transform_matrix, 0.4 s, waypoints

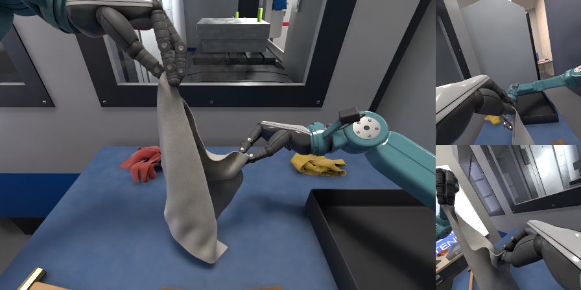R 513 -46 215, -48 80 -35, 85 53 4, 0, tips 15 40 125, 22 48 125, 4 45 125. L 471 64 383, -36 -49 -79, -37 86 -36, 0, tips 12 -46 125, 21 -50 126, 4 -52 126. Base. Head 0 36. Camera 204 0 467, 81 0 -58, 0 -100 0
right matrix: -0.220 0.849 -0.480 0.513 0.280 0.526 0.803 -0.046 0.934 0.042 -0.354 0.215; gripper: 0.000; thumb: 0.015 0.040 0.125; index: 0.022 0.048 0.125; middle: 0.004 0.045 0.125
left matrix: -0.854 -0.373 -0.363 0.471 -0.167 0.857 -0.487 0.064 0.493 -0.355 -0.794 0.383; gripper: 0.000; thumb: 0.012 -0.046 0.125; index: 0.021 -0.050 0.126; middle: 0.004 -0.052 0.126
base: 0.000 0.000 0.000
head: -0.001 0.621

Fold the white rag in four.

right matrix: -0.267 0.902 -0.339 0.507 0.427 0.426 0.798 -0.078 0.864 0.069 -0.499 0.241; thumb: 0.019 0.071 0.110; index: 0.018 0.028 0.115; middle: 0.005 0.036 0.119
left matrix: -0.751 -0.592 -0.293 0.475 -0.362 0.740 -0.567 0.065 0.553 -0.320 -0.770 0.371; thumb: 0.019 -0.078 0.109; index: 0.018 -0.029 0.115; middle: 0.005 -0.041 0.120
